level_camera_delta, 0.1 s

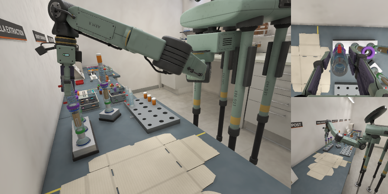R -292 142 515, -19 98 -9, -43 0 90, 45. Base. Camera 1200, -3 36 93, 100 8 0

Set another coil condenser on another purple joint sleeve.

R501500501500500500500 B500500500
